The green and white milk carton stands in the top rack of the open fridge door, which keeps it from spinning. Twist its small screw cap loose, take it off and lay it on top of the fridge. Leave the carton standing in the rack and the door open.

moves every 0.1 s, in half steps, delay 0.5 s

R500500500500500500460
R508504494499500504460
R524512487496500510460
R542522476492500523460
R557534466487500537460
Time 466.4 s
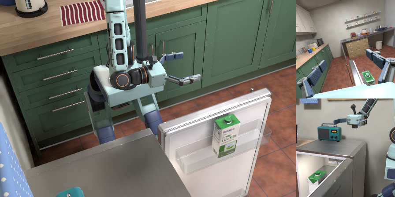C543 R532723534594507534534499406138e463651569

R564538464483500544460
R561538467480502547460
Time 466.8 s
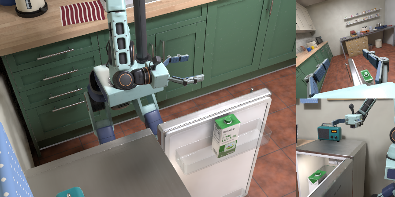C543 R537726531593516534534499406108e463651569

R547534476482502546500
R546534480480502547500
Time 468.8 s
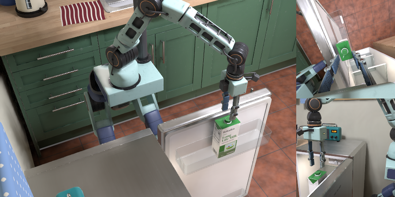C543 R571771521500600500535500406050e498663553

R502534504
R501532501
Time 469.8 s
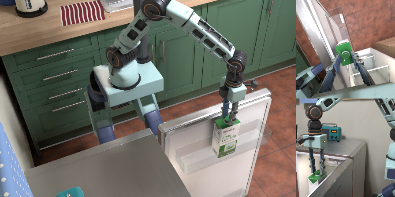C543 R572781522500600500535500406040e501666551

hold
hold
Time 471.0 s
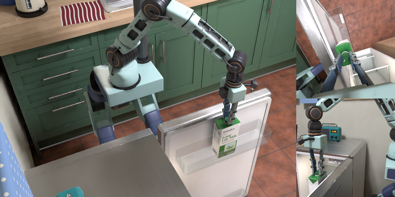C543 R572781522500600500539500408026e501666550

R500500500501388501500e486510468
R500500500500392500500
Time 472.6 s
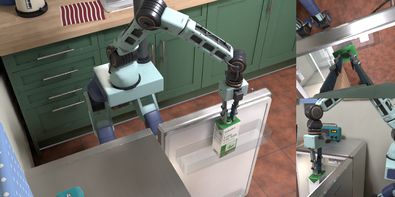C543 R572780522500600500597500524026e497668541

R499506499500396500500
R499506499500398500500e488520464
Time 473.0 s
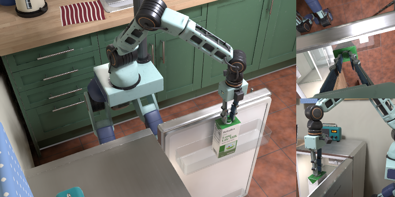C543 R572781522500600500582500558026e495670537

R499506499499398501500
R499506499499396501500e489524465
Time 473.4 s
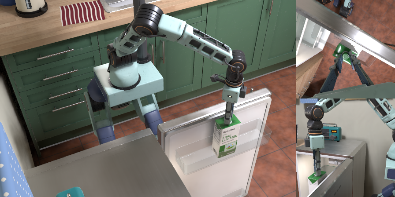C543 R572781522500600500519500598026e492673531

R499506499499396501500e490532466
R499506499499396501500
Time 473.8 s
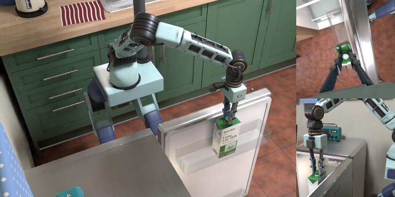C543 R572781522500600500446500584026e490678524

R500506497499398501500e492536468
R499506499499396501500
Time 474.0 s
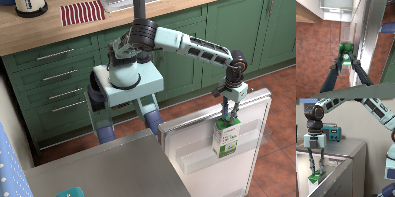C543 R572781522500600500418500558026e488681520

R499506499499398501500
R499504499499404501500
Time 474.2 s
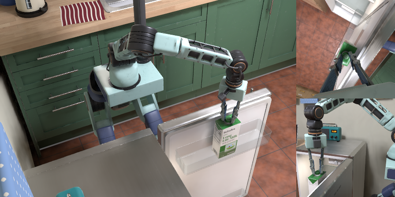C543 R572781522500600500403500523026e488684518

R499498499500440500500e495522485
R499488499500478500500
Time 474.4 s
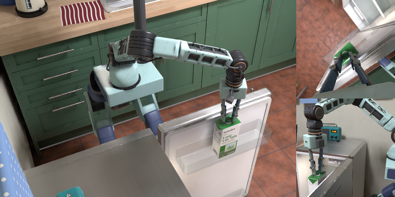C543 R572781522500600500401500485026e487688514

R499478499
R500470500
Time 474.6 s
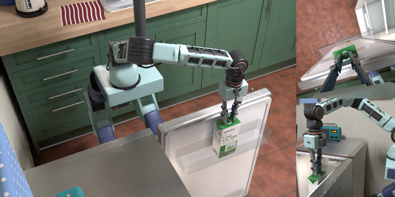C543 R572781522500600500414500449026e486691512

R500470500
R500474500
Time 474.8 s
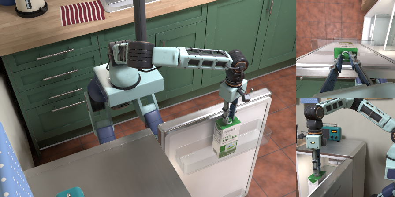C543 R572781522500600500434500425026e486693510

R500484500
hold
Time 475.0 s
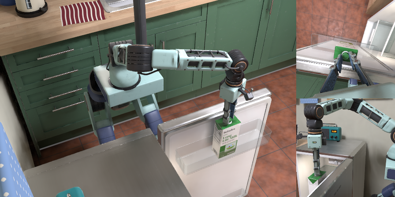C543 R572779522500600500437500422026e485692510

hold
hold
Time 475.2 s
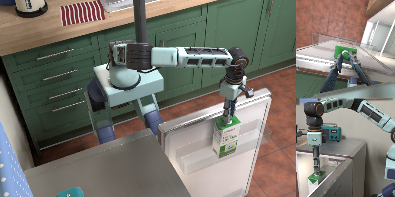C543 R572775522501600500437500422026e485691511

R483496489500502500500
R461488474500506503500
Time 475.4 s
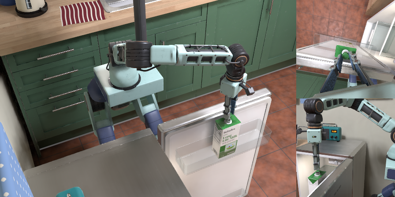C543 R572773522501600500437500422026e485690512

R432482455501512501500e435486494
R412482442500518500500e411484496
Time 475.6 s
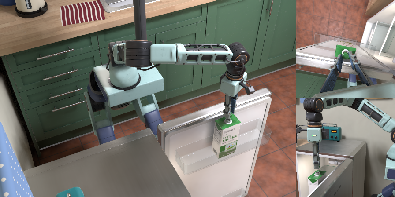C543 R572773522500600500437500422026e485690512

R400484434500524500500e402482502
R400488434500528503500e408482510
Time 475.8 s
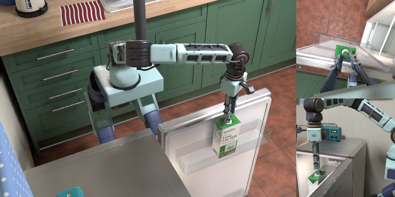C543 R572773522500600500437500422026e483690512

R402490435500530503500e416486514
R400492434500530503500
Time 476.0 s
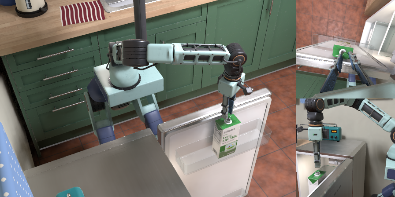C543 R566771518500600500435500424026e476688511

R400496434500532503500
R400498434499534501500
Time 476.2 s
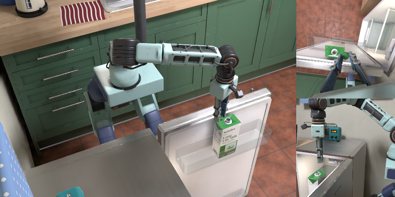C543 R556769511501600500429500430026e465686511

R402498435499534501500e431498523
R400500434500532500500
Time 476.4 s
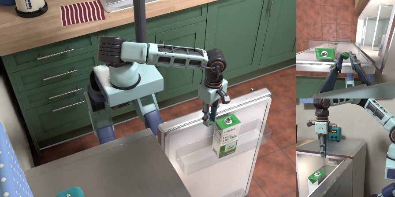C543 R545767504500600500422500438026e455684513

R402504432500530500500
R400506434499530501500
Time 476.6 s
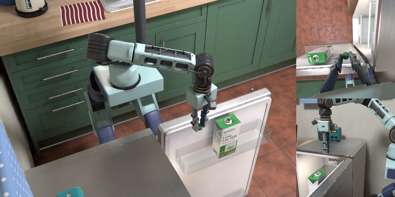C543 R534767497500600500415500448026e446683515

R400510434500530503500
R405516435500526503500e459516508
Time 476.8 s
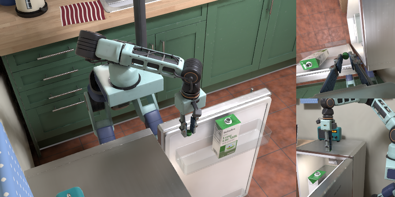C543 R523766489500600500409500459026e438683518

R407526438499522501500e459524503
R415534445499518501500
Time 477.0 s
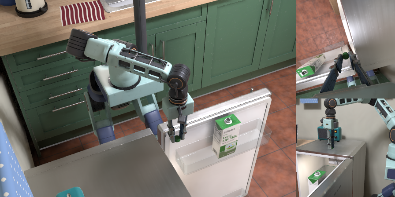C543 R512767482501600500404501471026e431684521

R446534463
R474532481499502501500
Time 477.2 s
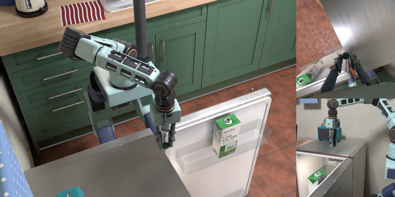C543 R501767475500600500402500482026e426684523

R493526493
R499522499
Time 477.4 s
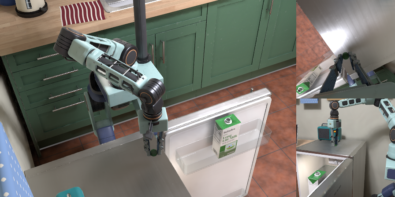C543 R490769467500600501400500491026e422687523

R501516501
R501510501
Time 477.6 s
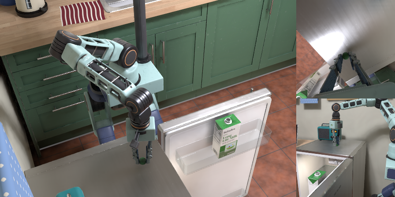C543 R481774462500600501400500498026e419689522

hold
R500502500
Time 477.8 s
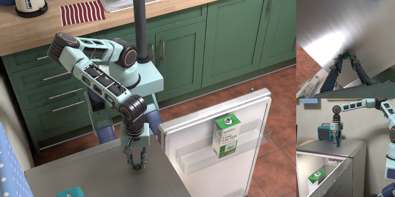C543 R479777460500600501400500498026e419691522

hold
hold
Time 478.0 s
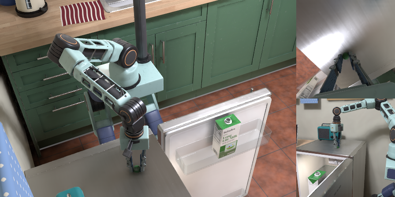C543 R479779460499600500400499498026e419691521

R500500500500500500518
hold
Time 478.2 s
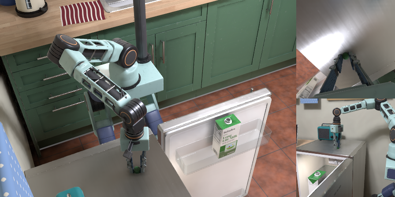C543 R480780460499600500400499498026e419691521

hold
hold
R500496500499500499536
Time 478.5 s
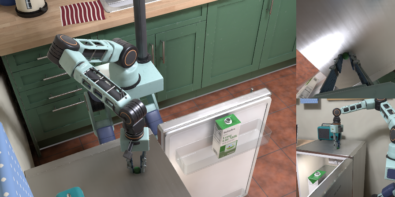C543 R479780460499600500400499498026e419691521

R501478499496500499500
R501456496491500497500
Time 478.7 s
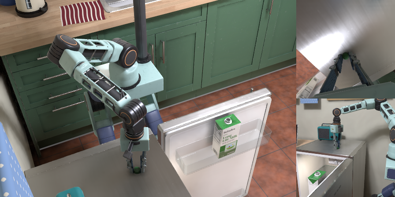C543 R479780460499600500400499498029e419691521

R502438489474500495500e483464547
R501432482459500494500
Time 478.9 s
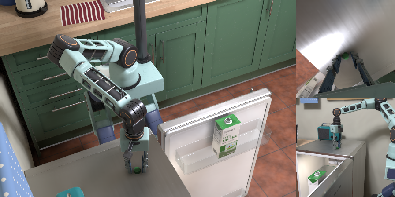C543 R479780460499600500400499498044e419691521

R504436479452500493500
R506444473450500492500
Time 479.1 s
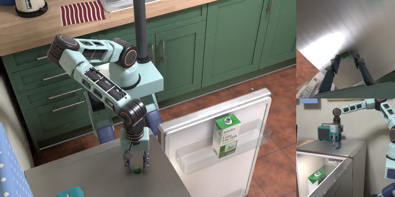C543 R480779460500600499400500498055e418690522

R505450469450500492500
R506452464450500492500e496464562
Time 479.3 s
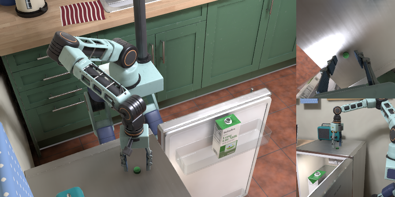C543 R480774459501600494400501498080e417686527

R507452457450500492500e506468552
R507454454453500492500e514470541
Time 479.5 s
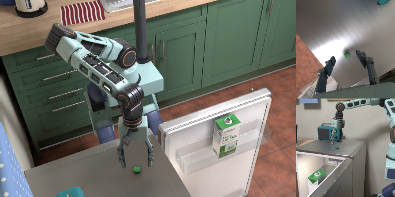C543 R480766457503597477400503497080e415680536

R509462462464498494500
R506472470476498497500
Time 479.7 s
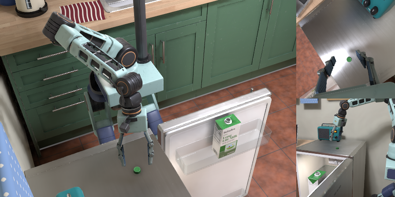C543 R480760454506591458400505497080e414675544

R504486481
hold
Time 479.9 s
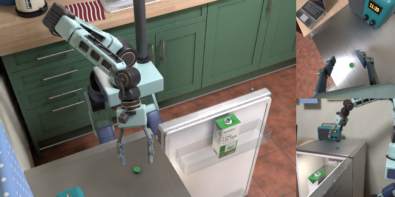C543 R481754450509581442400508496080e414672550

hold
hold
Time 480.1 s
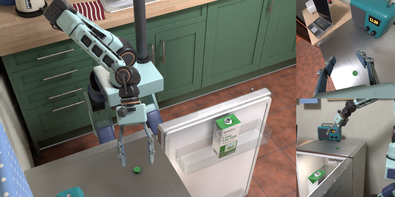C543 R482750445511570429401510494080e416669553

hold
hold
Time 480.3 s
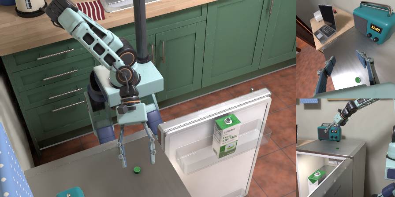C543 R482747442512565425401510493080e416669553

hold
hold
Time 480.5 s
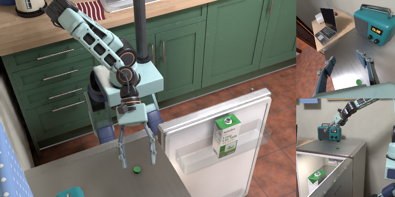C543 R483747442512564424401510493080e416669552

hold
hold
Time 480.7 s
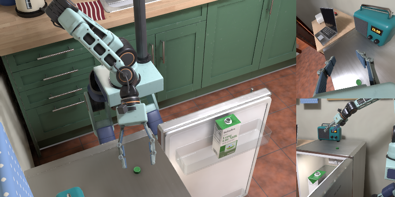C543 R483747442512564424401510493080e416669552

hold
hold
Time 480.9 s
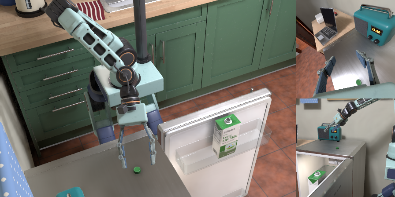C543 R483747442512564424401510493080e416669552

hold
hold
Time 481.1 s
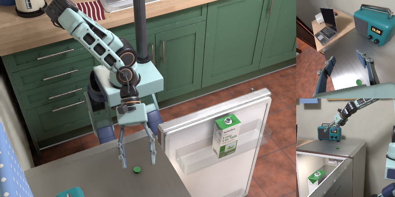C543 R483747442512564424401510493080e416669552

done
